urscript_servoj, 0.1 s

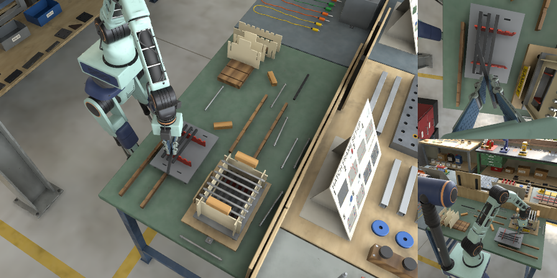R joints 24 32 -9 104 7 44 29, 446 -252 141, 0 -1 -100, 91 41 0, 9. Torso joints 404. Base. Camera 928 -806 1231, -29 50 -82, 87 50 0
servoj([0.4177, 0.5524, -0.1575, 1.8232, 0.1136, 0.7695, 0.5107])
rq_move(238)
set_torso([0.404])
set_base([0.000, 0.000, 0.0000])

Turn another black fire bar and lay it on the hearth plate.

servoj([0.3292, 0.5425, -0.1921, 1.8380, 0.1422, 0.7769, 0.7048])
rq_move(255)
